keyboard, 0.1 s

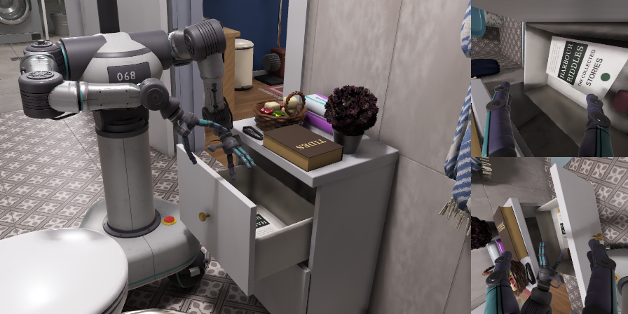R -57 419 927, 66 74 13, -71 67 -22, 83, tips 0 -50 96, 8 50 97, -8 49 96. L 24 549 1045, 42 73 -54, -45 68 58, 83, tips 0 50 96, 8 -50 97, -8 -50 97. Camera 750, 1 44 90, 100 -1 0

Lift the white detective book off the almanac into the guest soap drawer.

L> d3 r18 s8
